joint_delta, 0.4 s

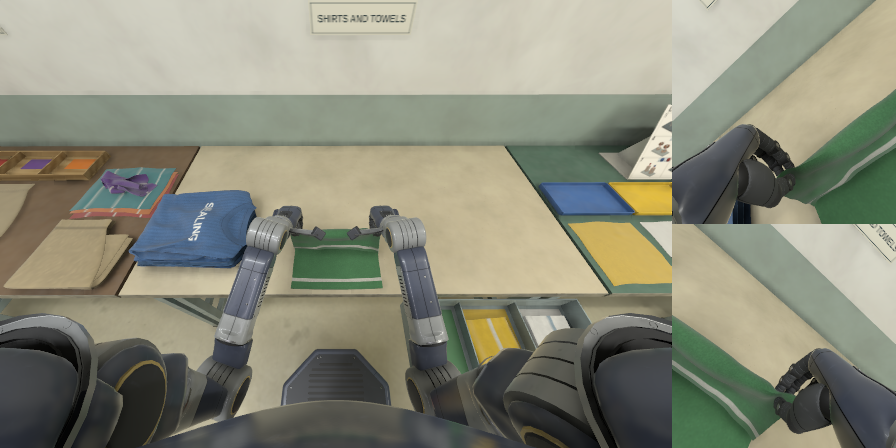R joints -36 8 24 107 -9 -69 7, 498 -119 936, 13 1 -99, 99 6 13, 2, tips 15 41 122, 21 58 126, 4 60 125, -13 53 122, -27 55 109. L joints 9 7 -25 107 -8 -70 14, 498 120 936, 14 -1 -99, -99 5 -14, 0, tips 16 -40 123, 22 -56 126, 4 -55 126, -13 -49 121, -27 -51 109. Torso joints 668. Base. Head 0 54. Camera 109 1 1519, 58 0 -82, 0 -100 0

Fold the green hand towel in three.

R459316449563435667660498t501511496i500490497m500495498r500500500l500500500 L508314512561426696484499t501485494i498512496m500505498r500500500l500500500 B500500500 E501500
